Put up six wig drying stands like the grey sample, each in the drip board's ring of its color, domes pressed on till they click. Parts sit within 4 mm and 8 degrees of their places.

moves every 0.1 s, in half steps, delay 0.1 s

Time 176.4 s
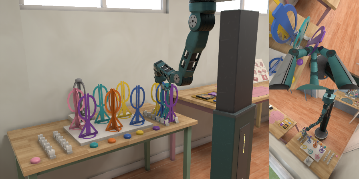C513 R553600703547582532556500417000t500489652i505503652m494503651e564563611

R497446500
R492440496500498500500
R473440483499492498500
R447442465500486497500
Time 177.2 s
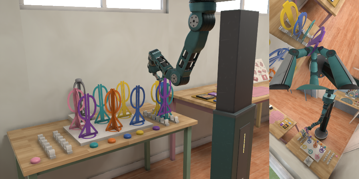C513 R536577691542581541569500428000t500489652i505503652m494503651e557563609

R408436433499472498500
R410436432499472498500
R410436429500470500500
R412436428500470500500
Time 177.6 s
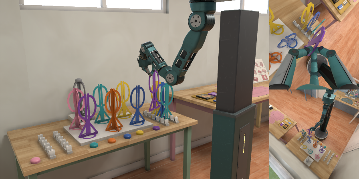C513 R517564678534581548582499443000t500489652i505503652m494503651e548560606

R412436425498470501500
R412436425498468501500
R415438426498468501500
R417438425498468501500
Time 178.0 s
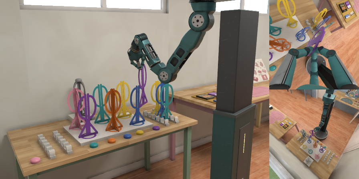C513 R498551662522581555593500464000t500489652i505503652m494503651e536555603

R419436423498468501500t500527483i471484474
R419434421498466501500
R420436422498464501500
R420438425498464504500
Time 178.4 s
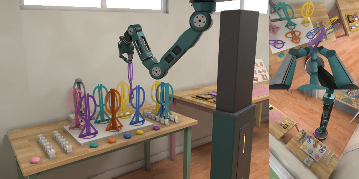C513 R481538646508581558599500486000t500489652i505503652m494503651e524547599

R424442434498466504500
R431448444499468506500
R446460458499474506500t500527482i471485474
R461470471500480503500i471485474
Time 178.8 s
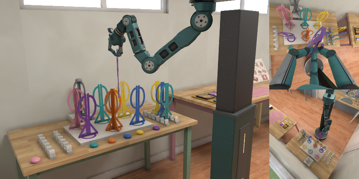C513 R465527633492581557599503510000t500489652i505503652m494503651e515539595

R478484484500488503500i471485474
Ri471485474
R499498498i471485474
R501498502500498500500i471485474
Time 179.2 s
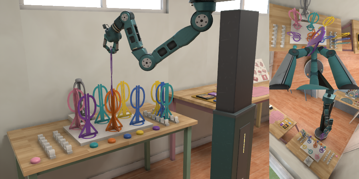C513 R461524630486581556598504517000t500489652i505503652m494503651e514537595

Ri471485474
Ri471485474
Ri471485474
Ri471485474 B505500501
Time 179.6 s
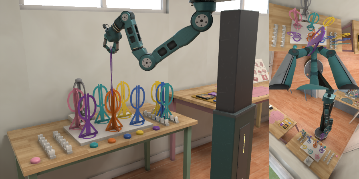C513 R461523630486582556598504518000t500489652i505503652m494503651e514537595

Ri471485474 B518500502
Ri471485475 B534500504
Ri471485475 B547500506
Ri471485475 B554500507
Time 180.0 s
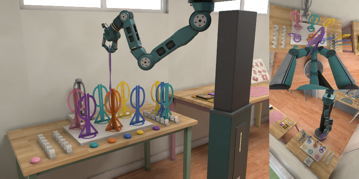C513 R456522634485581557598505519000t500489652i505503652m494503651e505537602

Rt501527482i471486475 B554500508
Rt501527482i471486475 B545500507
Rt501527482i471486475 B530500505
Rt501527482i471486475
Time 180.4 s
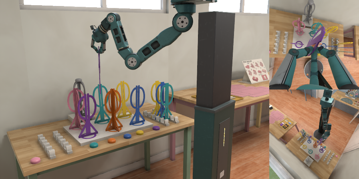C513 R437525649485582555598504521000t500489652i505503652m494503651e491537614

Rt501527482i471486475
Rt501527482i471486475
Rt501527482i471486475
Rt501527482i471486475
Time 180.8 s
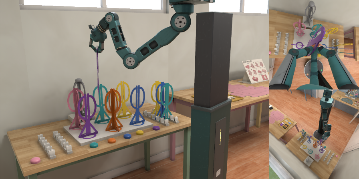C513 R438523647484581556598505521000t500489652i505503652m494503651e491537614

Ri471486475
Ri471486475
Ri471486475
Rt501527481i471486475
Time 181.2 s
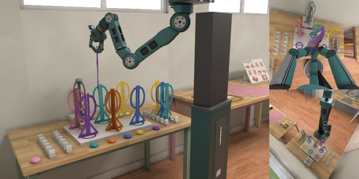C513 R437524649485582556598504521000t500489652i505503652m494503651e491537614

Rt501527481i471486475
Ri471486475
R483496497502492499500t501527482i471486476
R462486487504478495500t501527482i471487476
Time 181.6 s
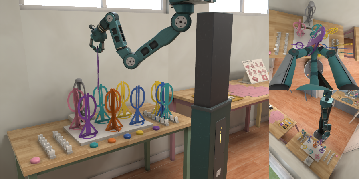C513 R438523648484581556598504521000t500489652i505503652m494503651e491537614

R443476474504464495500t501527482i471487476
R429470464505454497500t501527482i471487476
R433478466503456498500t501527482i471487476
R450496477502468499500t501527482i471487476
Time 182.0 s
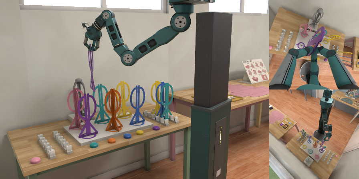C513 R425519642473580553589500546000t500489652i505503652m494503651e486530614

R473506489498482501500t501527482i471487476
R491504497t501527482i471487476
Rt501527482i471487476
Rt501527482i471487476
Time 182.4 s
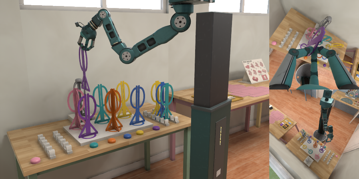C513 R419519640467581549583500556000t500489652i505503652m494503651e486530615

Rt501527482i471487476
Rt501527482i471487476
R500502500t501527482i471487476
R504512495t501527481i471487476
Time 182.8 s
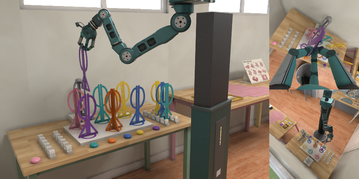C513 R420519640467581549583500556000t500489652i505503652m494503651e486530615

R509520492501500502500t501527481i471487476
R507524493t501527481i471487476
R503526498t501527481i471487476
R500526500t501527481i471488476
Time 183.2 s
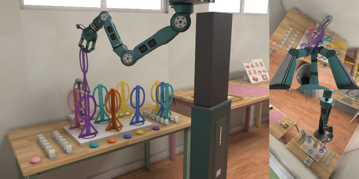C513 R421523639466580549583501556000t500489651i505503652m494503651e489534614

R500522500t501527481i471488476
R500512500t501528481i471488476
Rt501528481i471488476
Rt501528481i471488476
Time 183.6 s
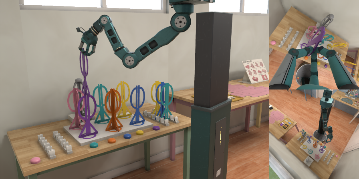C513 R421527639466580549583500556000t500489651i505503652m494503651e490536613

Rt501528481i471488476
R500506500t501528481i471488476
R500528500t501528481i471488476
R501556502t501528481i471488476
R501584502t501528481i470488476
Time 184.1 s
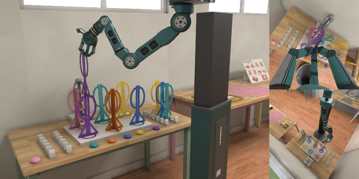C513 R421531639467580549583500556000t500489651i505503652m494503651e493540613

R501600502t501528481i470488476
R502608499t501528481i470488476
R502606499t501528481i470488476
R502598499t501528481i470488476
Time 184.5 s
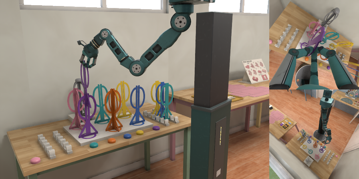C513 R421551639467580549583500555000t500489651i505503652m494503651e504551611

R500582500t501528481i470488476
R500562500t501528481i470489476
R500544500t501528481i470489476
R502530499t501528481i470489476
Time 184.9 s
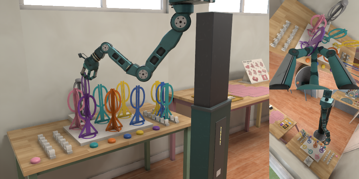C513 R421567639467580550583500555000t500489651i505503652m494503651e510556609

R502522499t501528481i470489476
R500514500t501528481i470489476
R500504500t501528481i470489476
Rt501528481i470489476
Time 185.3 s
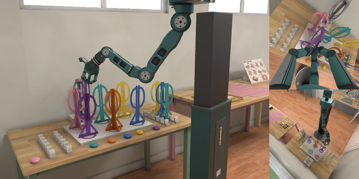C513 R421571639466580549583500556000t500489651i505503652m494503651e512557609

Rt502528481i470489477
R501504502t502528481i470489477
R500526503t502528481i470489477
R498552504t502528481i470489477
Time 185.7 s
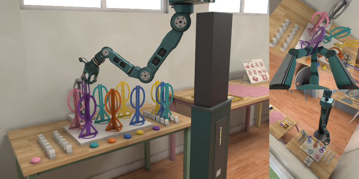C513 R421572639466580549583501556000t500489651i505503652m494503651e512557609

R498576504t502528481i470489477
R496588505t502528481i470489477
R496586505t502528481i470489477
R498576504t502528481i470489477
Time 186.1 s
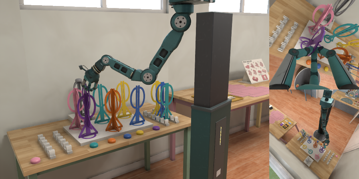C513 R420588640467580550583500555000t500489651i505503652m494503651e516560609

R501556502t502528481i470490477
R503540500t502528481i470490477
R500524500t502528481i470490477
R500516500t502528481i470490477
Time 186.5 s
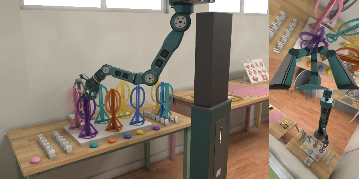C513 R420599640467580550583500555000t500489651i505503652m494503651e518561608

Rt502528481i470490477m529484474
Rt502528481i470490477
Rt502528481i470490477
Rt502528481i470490477
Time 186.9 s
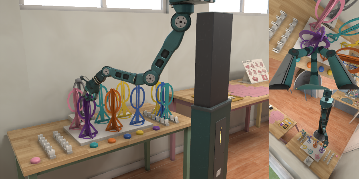C513 R420599640466580550583501556000t500489651i505503652m494503651e518561608

Rt501520488i479491486m521488484
R500502500t500506497i493498496m507496496
R500500500t500499500i501500500m499500500
Rt500499500
Rt500499499i501501499m499501499
Rt500499499i502501499m498501499
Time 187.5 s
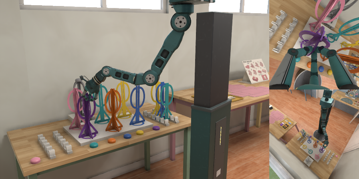C513 R420599640466580549583501556004t500486652i507504652m493504651e518561608

Rt500495500i507504500m494504500
Rt500491500i511506500m490506501
Rt500493501i509505501m492505502
Rt500498501
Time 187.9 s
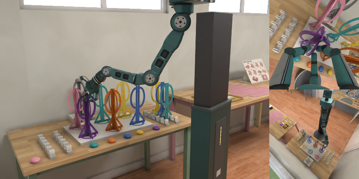C513 R420600640466580549583500556023t500478652i516509652m484509651e518561608

R502496499
R508482490t500502500
R519468482500502500500
R541462493499510498500
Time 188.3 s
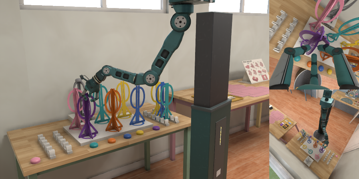C513 R421596638466580550583501555024t500479653i518510652m483510652e519562608

R567466512497522500500
R590474538496532498500
R602482556496540498500
R607488567498542497500
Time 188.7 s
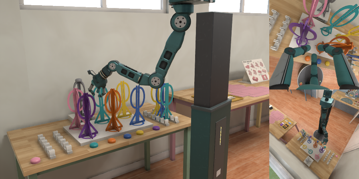C513 R438590644477582553593501538024t500479653i518510652m483510652e528566607

R608492571498542497500
R607494569498542497500
R608492568499544498500
R610494570500544497500
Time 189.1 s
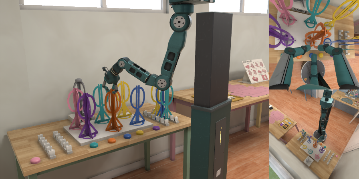C513 R461589658494583556600501509024t500479653i518510652m483510652e538569608

R608498571500542497500
R607500574500542497500
R606502572500542497500
R606504572500544497500
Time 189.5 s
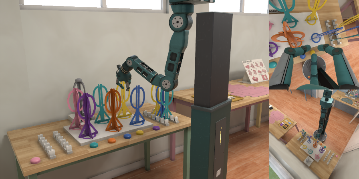C513 R484588673511583554598500480024t500479653i518510652m483510652e545570608

R608502571500544497500
R608502571502542499500
R608502571502542499500
R605504571502542499500
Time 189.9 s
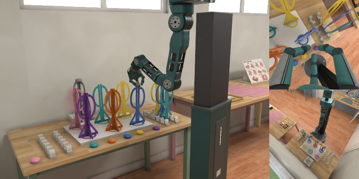C513 R506589687528583548587499451024t500479653i518510653m483510652e548570610

R605506573503542498500
R603510575503542498500
R600510574503542498500
R591508568503536498500
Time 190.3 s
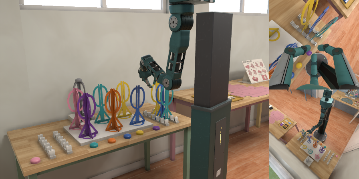C513 R528591702541582539569499428024t500479653i518510653m483510652e548569616

R576508557502530499500
R556510542502520499500
R537510528502512499500
R518506512
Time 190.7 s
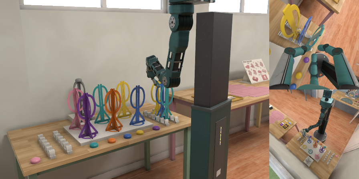C513 R541593711548582532556499417024t500479653i518510653m483510652e549568621

hold
hold
hold
R509518506t500505500i496497500m504498500
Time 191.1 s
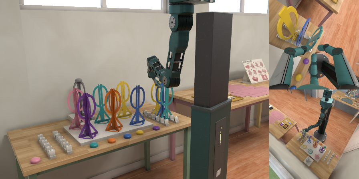C513 R542593711548582532556500417024t500479653i518510653m483510652e549568622

R518532512501502502500
R521536512t500505500i495497500m504498500
R515526511t500505500i495497500m504498500
R509516506t500505500i495497500m504498500
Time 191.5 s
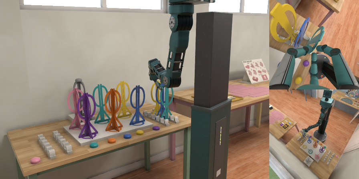C513 R545599714548582532555500417013t500486653i513507653m487508652e550568621

Rt500505500i495497500m504497500
Rt500501500i495497500m504497500
Ri494497499m500500499
Rt500503499i497498498m502499499
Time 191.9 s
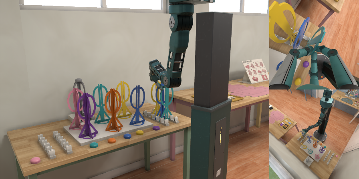C513 R545600714548582532555500417006t500487653i509505654m490506652e550568621

Rt500514493i486492490m514492491
Rt500523486i474485479m525485481
Rt500529481i468481471m530483474
Ri470482473m528484476
Rm527484477
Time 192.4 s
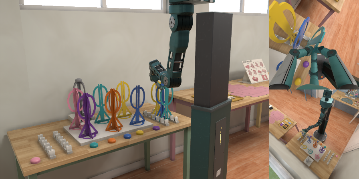C513 R545600714548582532555500417000t500489652i506503651m494503650e550568621

R500494500i471483474
R500476500
R500456500
R502442503499498498500
R508436509500496497500
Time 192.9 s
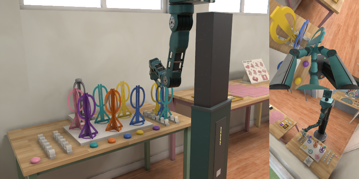C513 R545594714547582532556501417000t500489653i506503651m494503650e550568623

R527428525501492492500
R547422543504486485500i472482474
R558416562508480480500i472482474
R557416575508476477500t500528481i472482475m526484478
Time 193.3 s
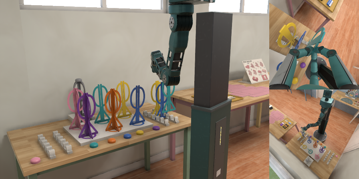C513 R552579721551578538562498422000t500489653i506503651m494503650e550565631

R538422583512472479500i472482475m526484478
R515430587515472483500i472482475m526484478
R478438588516470489500i472482475m526484478
R449442584517468496500i472482475m526484478
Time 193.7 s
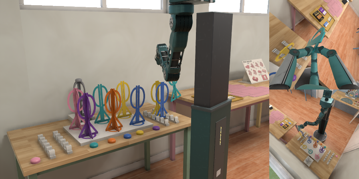C513 R559563738552567554575495434000t500489652i506503651m494503650e551560643

R421446565511466502500i473482475m526484478
R404446540505466507500i473481475m526484478
R392444509496468508500i473481475m526484478
R390442482486468507500i473481475m526484478
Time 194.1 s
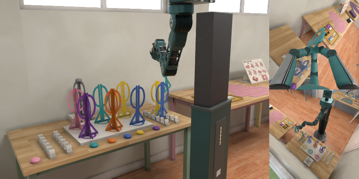C513 R541552751536564568588499453000t500489652i506503651m494503650e546553652

R388442461482468505500t500529481i473481475m526484478
R389442453482468505500i473481475m526484478
R390442454485468503500i473481475m526484478
R390440457490468502500i473481475m525483478
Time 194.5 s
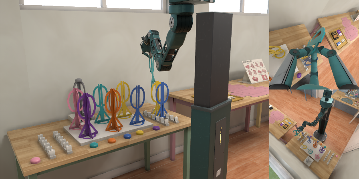C513 R518540743518573566597499475000t500489653i506503651m494503650e538545658

R388440461492468503500t501529480i473481475m525483478
R389440463494468502500t501529480i474481475m525483478
R389442460496468501500t501529480i474480475m525483478
R390444457497468500500t501529480i474480475m525483478
